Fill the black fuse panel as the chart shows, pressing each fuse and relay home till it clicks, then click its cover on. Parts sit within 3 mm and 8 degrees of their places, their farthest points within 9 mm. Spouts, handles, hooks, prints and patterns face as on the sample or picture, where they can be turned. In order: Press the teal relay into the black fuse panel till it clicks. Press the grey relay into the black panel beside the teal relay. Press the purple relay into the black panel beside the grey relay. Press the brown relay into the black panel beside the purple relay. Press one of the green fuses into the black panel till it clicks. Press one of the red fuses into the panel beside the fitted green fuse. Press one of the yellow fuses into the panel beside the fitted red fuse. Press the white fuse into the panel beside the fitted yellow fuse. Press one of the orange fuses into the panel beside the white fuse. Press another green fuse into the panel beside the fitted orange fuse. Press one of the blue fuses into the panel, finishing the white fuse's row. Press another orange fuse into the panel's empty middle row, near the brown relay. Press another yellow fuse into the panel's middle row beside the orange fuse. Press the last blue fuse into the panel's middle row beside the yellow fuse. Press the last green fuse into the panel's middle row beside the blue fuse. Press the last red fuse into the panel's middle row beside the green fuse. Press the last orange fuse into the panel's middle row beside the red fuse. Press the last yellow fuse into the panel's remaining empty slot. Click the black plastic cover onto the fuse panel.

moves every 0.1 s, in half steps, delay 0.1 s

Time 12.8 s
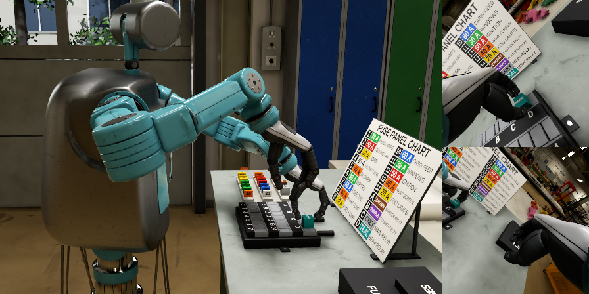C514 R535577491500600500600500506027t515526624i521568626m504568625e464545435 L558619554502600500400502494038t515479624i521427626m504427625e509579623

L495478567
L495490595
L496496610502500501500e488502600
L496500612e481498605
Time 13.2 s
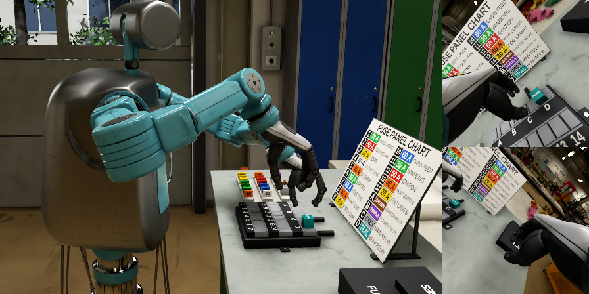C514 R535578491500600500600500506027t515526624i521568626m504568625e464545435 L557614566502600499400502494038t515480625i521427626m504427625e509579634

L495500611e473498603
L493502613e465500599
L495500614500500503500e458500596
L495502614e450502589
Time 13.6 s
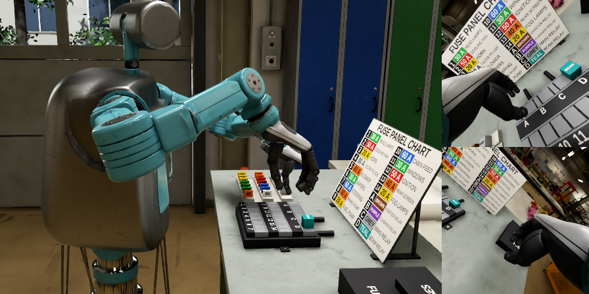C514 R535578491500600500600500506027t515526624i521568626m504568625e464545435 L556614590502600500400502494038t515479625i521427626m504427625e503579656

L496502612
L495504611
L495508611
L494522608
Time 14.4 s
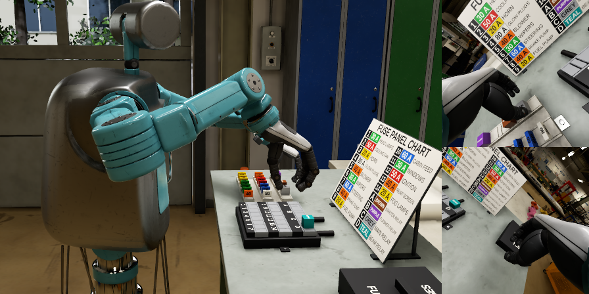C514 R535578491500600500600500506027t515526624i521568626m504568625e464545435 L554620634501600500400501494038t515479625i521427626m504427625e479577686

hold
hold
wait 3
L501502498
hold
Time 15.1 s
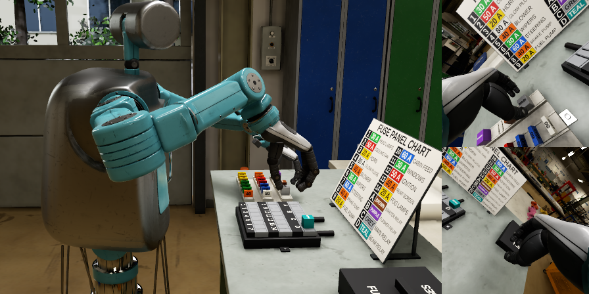C514 R535578491500600500600500506027t515526624i521568626m504568625e464544435 L553622637501600500400501494038t515479625i521427626m504427625e477577688

hold
hold
L500516500
L500530500t500496500i500503500m500503500
L498532499499500502500t500494500i500505500m500505500e498504499
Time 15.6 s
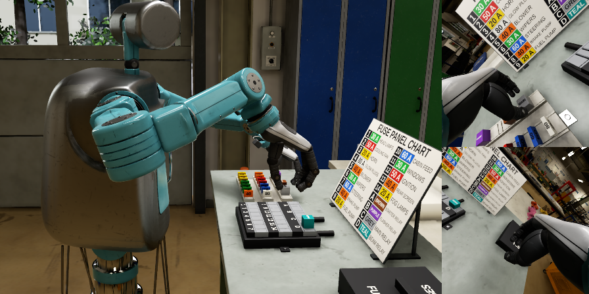C514 R535578491500600500600500506027t515526624i521568626m504568625e464544435 L554623637501600500400501494038t515479625i521427626m504427625e477578687

L498522499t500494500i500505500m500505500
L500510500t500494500i500506500m500505500
Lt500495500i500506500m500505500
Lt500496499i500503499m500501500
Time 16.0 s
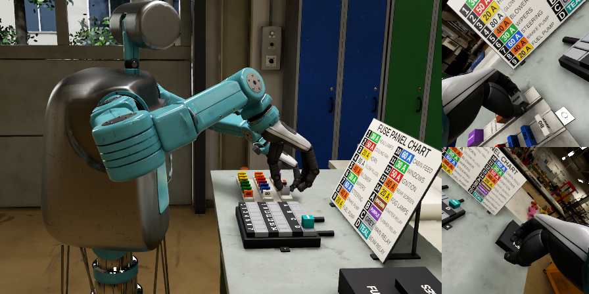C514 R535578491500600500600500506027t515526624i521568626m504568625e464544435 L554628637500600500400500494026t515473625i521432626m504432625e477578687

Lt501487496i500507497m500503498
Lt502478493i500512496m500505498
Lt503476492i500514496m500507498
L500494500i499515495m500508497
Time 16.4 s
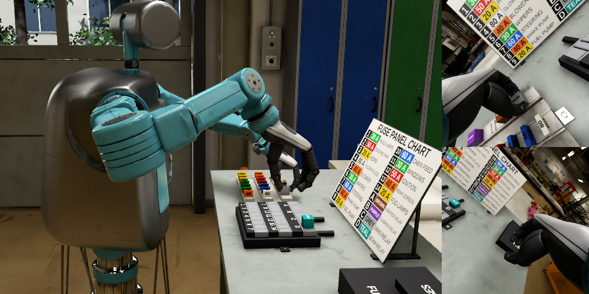C514 R535578491500600500600500506027t515526624i521568626m504568625e464544435 L553628637500600500400500494023t515471624i521434625m504433625e477578687

L500482500
L501456498
L502438489
L502442457
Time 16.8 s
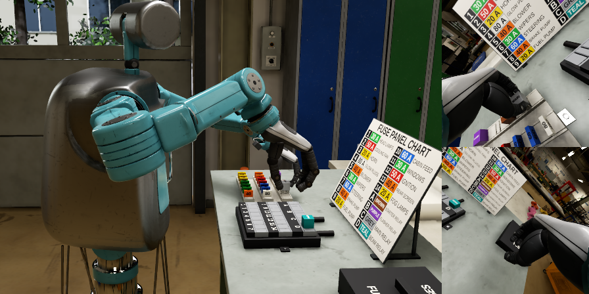C514 R535578491500600500600500506027t515526624i521568626m504568625e464544435 L554622636500600500400500494023t515471624i520434625m504434625e477577688

L504460425
L505478405
L505492396501500498500
L505500396e560516427
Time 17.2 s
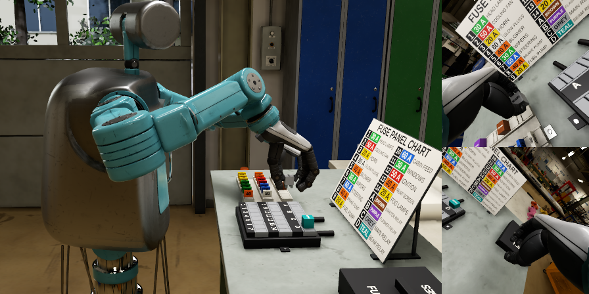C514 R535578491500600500600500506027t515526624i521568626m504568625e464544435 L554615620500600500400500494023t515471624i520434625m504434625e486578680

L505502396e557512425
L505500396e552510421
L504500393e546510416
L506500395500500497500e541506412
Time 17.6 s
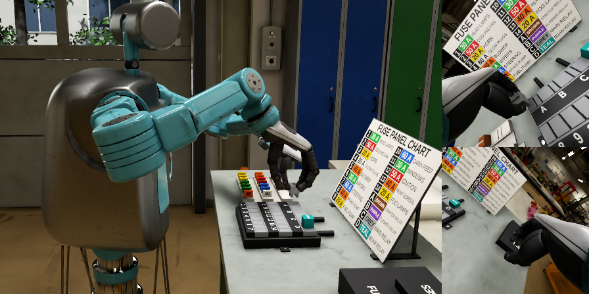C514 R535578491500600500600500506027t515526624i521568626m504568625e464545435 L556615596501600500400501494023t515471624i520434625m504434625e500581660

L505502396
L505506399
L504510403
L503512426
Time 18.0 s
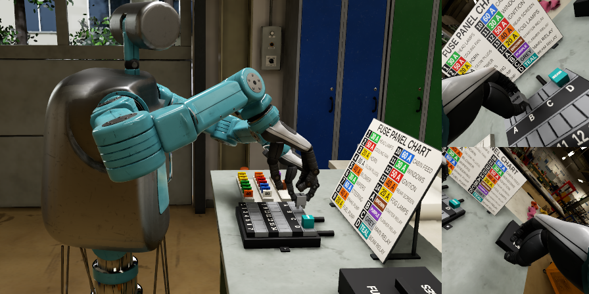C514 R535578491500600500600500506027t515526624i521568626m504568625e464545435 L557616577501600500400501494023t515471624i520434625m504434625e506582646

L502512452t501477492
L501510477
L499504492
hold
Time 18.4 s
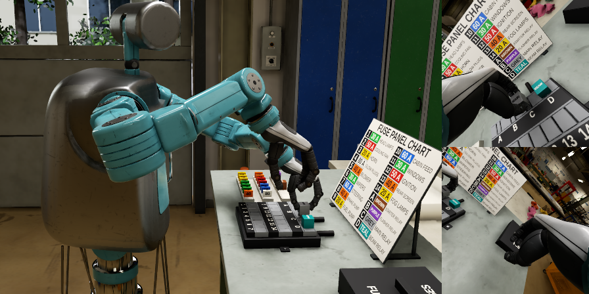C514 R535578491500600500600500506027t515526624i521568626m504568625e464545435 L557618568501600501400502494023t514471624i520434625m504434625e507583635

hold
hold
L500506500t503471489i500519494m500510497
L500512500t503470488i500520493m500511496
L500520500t504469487
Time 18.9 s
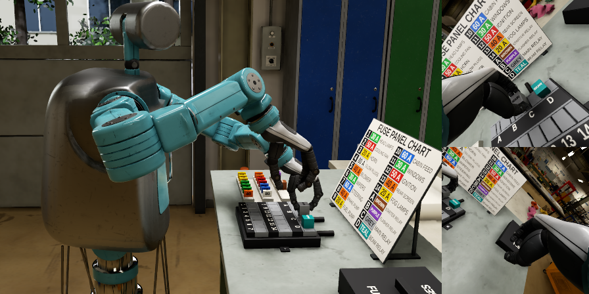C514 R535578491500600500600500506027t515526624i521568626m504568625e464545435 L557619568502600500400502494023t514471624i521434625m504433625e507583635

L500524500m501511496
L497532500e495508503
L497540500
L497536500
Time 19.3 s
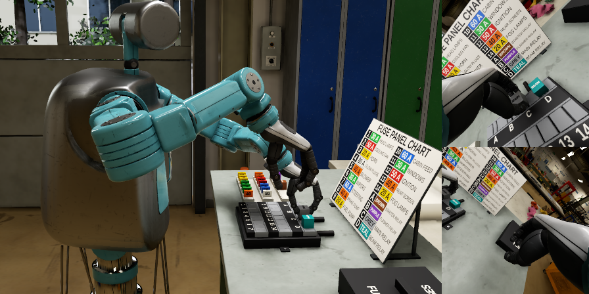C514 R535577491500600500600500506027t515526624i521568626m504568625e464545435 L557621567503600500400503494022t515471624i521434625m504434625e506584635

hold
hold
hold
L500514500t502484495i499510497m500505498
L500506500t501500500i500501500m500501500
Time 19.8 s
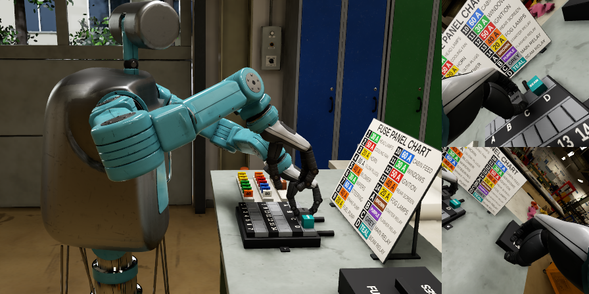C514 R535577491500600500600500506027t515526624i521568626m504568625e464545435 L557623568503600500400503494022t515471624i521434625m504434625e506585635

L500504500t500501500i500499500m500499500
L500502500t500501500i500498500m500498500
L500500500t500501500i500498500m500498500
L500496500t500502500i500498500m500497500
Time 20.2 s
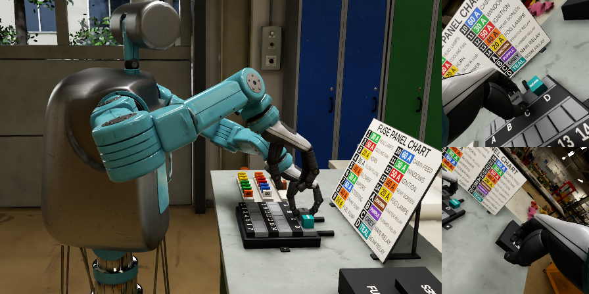C514 R535578491500600500600500506027t515526624i521568626m504568625e464545435 L557623568502600500400502494027t515473624i521432625m504432625e506584635

L500488500t500507500i500495500m500495500
L500480500
L500470500t501504500m500498500
L500466506
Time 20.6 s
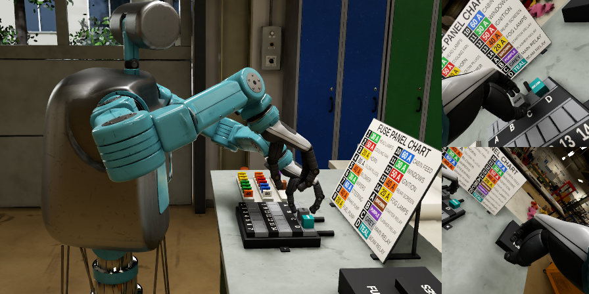C514 R535577491500600500600500506027t515526624i521568626m504568625e464545435 L557620568502600500400502494038t514479624i521427625m504427625e507584635

L499470536
L497478571
L495488598e483494591
L495496611e474494601
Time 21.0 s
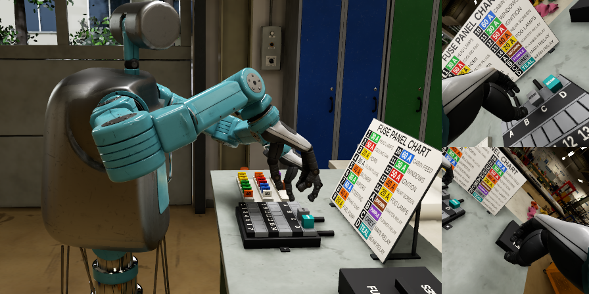C514 R535578491500600500600500506027t515526624i521568626m504568625e464545435 L556614577502600500400502494038t515480624i521427625m504427625e506582641

L495500614e464494604
L493502615
L495500617500500503500
L495502617
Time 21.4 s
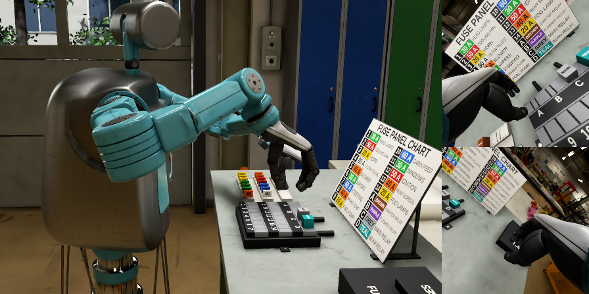C514 R535578491500600500600500506027t515526624i521568626m504568625e464545435 L555614601502600500400502494038t515480624i521427625m504427625e499581662

L495500617
L493500615e435474582
L495500617
L495502617
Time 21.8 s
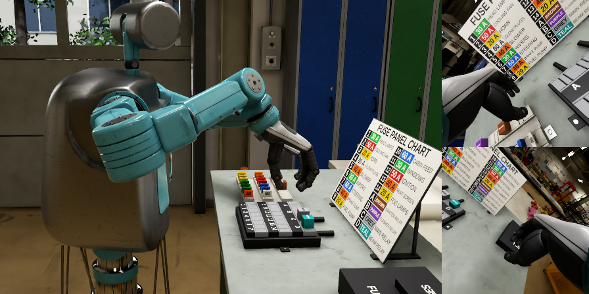C514 R535578491500600500600500506027t515526624i521568626m504568625e464545435 L554614629501600500400501494038t515480624i521427625m504427625e483576684

L495502617
L493502615
L493502615
L493506615500498503500
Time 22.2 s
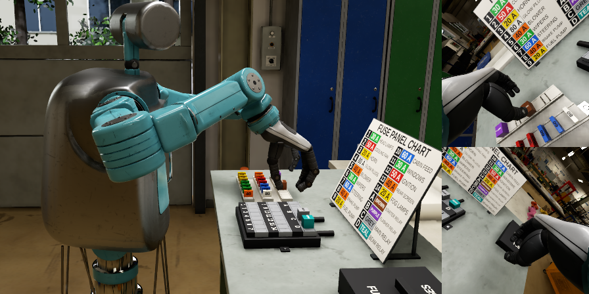C514 R535578491500600500600500506027t515526624i521568626m504568625e464545435 L552614650501600500400501494038t515480624i521427625m504427625e472571693

L496520612
L497534602500500500500
L496538578
L496534551
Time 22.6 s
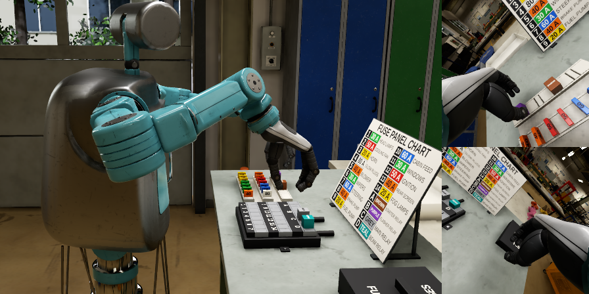C514 R535578491500600500600500506027t515526624i521568626m504568625e464545435 L551619673500600500400500494038t515480624i521427625m504427625e461566699

L498522524
L501508508
hold
hold
L498514499
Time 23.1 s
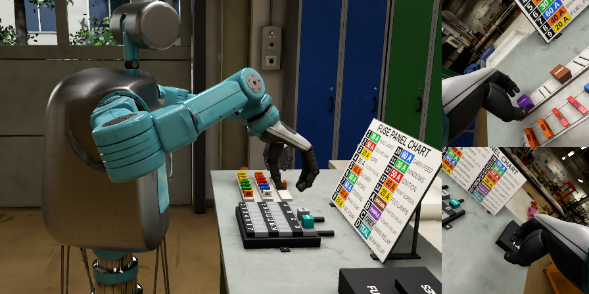C514 R535578491500600500600500506027t515526624i521568626m504568625e464545435 L551623677500600500400500494038t515480624i521427625m504427625e458566699

L498530499t500498500i500502500m500502500
L500532500t500495500i500504500m500504500
L500522500i500504500
L500512500i500504500m500504500
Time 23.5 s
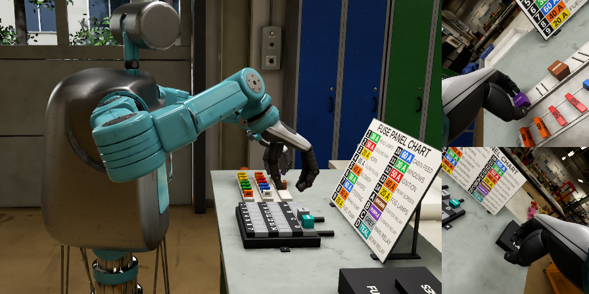C514 R535578491500600500600500506027t515526624i521568626m504568625e464545435 L551627677500600500400500494034t515478624i521428625m504429625e458567699

Lt500497500i500504500m500504500
Li500504500m500504500
Lt500497500i500504500m500504500
Li500502500m499500500
